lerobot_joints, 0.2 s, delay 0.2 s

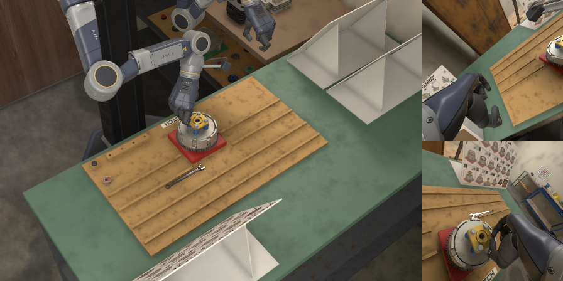R joints 8 57 -94 91 30 -116 133, 425 -51 106, 3 -3 -100, 58 -81 4, 0, tips 15 35 106, 19 56 109, 7 45 63, -10 43 56, -22 42 51. L joints -7 3 28 136 12 -103 -15, 362 259 202, 0 0 -100, -100 0 0, 24, tips 16 -20 106, 16 -74 108, 6 -44 74, -10 -40 66, -22 -39 59. Torso joints 633. Base. Camera 1306 -699 1303, -49 42 -76, 61 79 3
{"right_j1.pos": 7.7, "right_j2.pos": 57.5, "right_j3.pos": -93.7, "right_j4.pos": 90.6, "right_j5.pos": 29.7, "right_j6.pos": -115.7, "right_j7.pos": 133.4, "right_grip.pos": 0, "right_thumb_x.pos": 14.8, "right_thumb_y.pos": 35.1, "right_thumb_z.pos": 106.2, "right_index_x.pos": 18.8, "right_index_y.pos": 55.9, "right_index_z.pos": 109.0, "right_middle_x.pos": 6.6, "right_middle_y.pos": 44.7, "right_middle_z.pos": 62.6, "right_ring_x.pos": -9.9, "right_ring_y.pos": 42.9, "right_ring_z.pos": 55.7, "right_little_x.pos": -21.7, "right_little_y.pos": 41.9, "right_little_z.pos": 50.9, "left_j1.pos": -6.6, "left_j2.pos": 2.7, "left_j3.pos": 28.0, "left_j4.pos": 135.8, "left_j5.pos": 12.0, "left_j6.pos": -102.7, "left_j7.pos": -15.1, "left_grip.pos": 25, "left_thumb_x.pos": 16.1, "left_thumb_y.pos": -20.2, "left_thumb_z.pos": 106.4, "left_index_x.pos": 16.3, "left_index_y.pos": -74.4, "left_index_z.pos": 107.9, "left_middle_x.pos": 6.2, "left_middle_y.pos": -43.9, "left_middle_z.pos": 73.9, "left_ring_x.pos": -9.7, "left_ring_y.pos": -40.5, "left_ring_z.pos": 66.1, "left_little_x.pos": -21.5, "left_little_y.pos": -39.0, "left_little_z.pos": 59.5, "t1.pos": 632.7, "forward.pos": 0.0, "left.pos": 0.0, "turn_left.pos": 0.0}

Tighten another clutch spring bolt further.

{"right_j1.pos": 9.2, "right_j2.pos": 63.3, "right_j3.pos": -99.3, "right_j4.pos": 94.1, "right_j5.pos": 34.6, "right_j6.pos": -111.5, "right_j7.pos": 132.2, "right_grip.pos": 4, "right_thumb_x.pos": 14.5, "right_thumb_y.pos": 31.8, "right_thumb_z.pos": 106.7, "right_index_x.pos": 18.4, "right_index_y.pos": 58.9, "right_index_z.pos": 109.1, "right_middle_x.pos": 6.6, "right_middle_y.pos": 44.7, "right_middle_z.pos": 62.5, "right_ring_x.pos": -10.0, "right_ring_y.pos": 42.7, "right_ring_z.pos": 55.7, "right_little_x.pos": -21.1, "right_little_y.pos": 41.0, "right_little_z.pos": 51.7, "left_j1.pos": -6.6, "left_j2.pos": 2.8, "left_j3.pos": 28.0, "left_j4.pos": 135.9, "left_j5.pos": 11.9, "left_j6.pos": -102.9, "left_j7.pos": -15.1, "left_grip.pos": 25, "left_thumb_x.pos": 16.1, "left_thumb_y.pos": -20.1, "left_thumb_z.pos": 106.4, "left_index_x.pos": 15.9, "left_index_y.pos": -74.5, "left_index_z.pos": 108.2, "left_middle_x.pos": 6.2, "left_middle_y.pos": -43.9, "left_middle_z.pos": 74.0, "left_ring_x.pos": -9.8, "left_ring_y.pos": -40.5, "left_ring_z.pos": 66.2, "left_little_x.pos": -21.3, "left_little_y.pos": -39.0, "left_little_z.pos": 59.5, "t1.pos": 632.0, "forward.pos": -0.1, "left.pos": -0.1, "turn_left.pos": 0.0}
